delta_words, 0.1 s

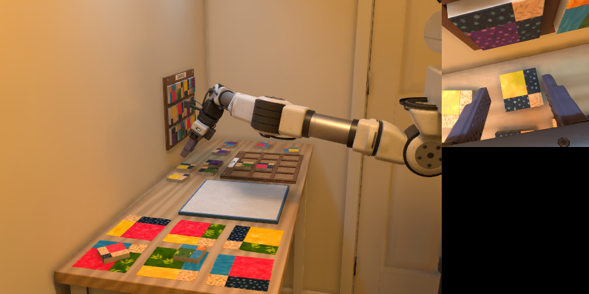R -118 414 1471, -52 84 13, 24 0 97, 61. Base. Camera 1283, 0 26 96, 100 1 0

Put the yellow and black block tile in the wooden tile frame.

R left 2 down 9 away 1 open 12 B500500500
